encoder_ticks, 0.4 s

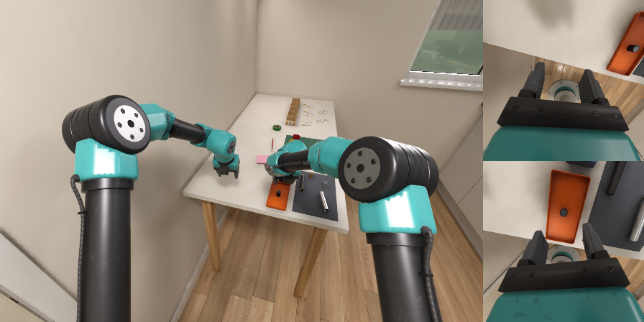R joints -25 54 85 -38 33 -147, 752 39 129, 34 12 -93, 32 -95 0, 60. L joints 6 36 90 148 -36 19, 695 263 162, 33 2 -95, 8 -100 0, 59. Camera 54 24 717, 78 22 -59, 27 -96 0
1767,2667,3014,1618,2422,378,60,2112,2459,3070,3732,1636,2261,59

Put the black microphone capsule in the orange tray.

done
